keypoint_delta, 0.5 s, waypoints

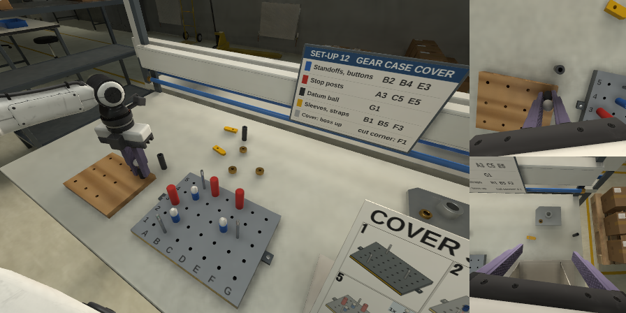R 446 189 136, 19 95 23, 77 0 -64, 128. L -288 456 436, 0 100 0, 98 0 -19, 21. Base. Camera 498, 0 67 74, 100 0 0

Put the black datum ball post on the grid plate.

R501501499 L500465495479500504521500496 B500500500
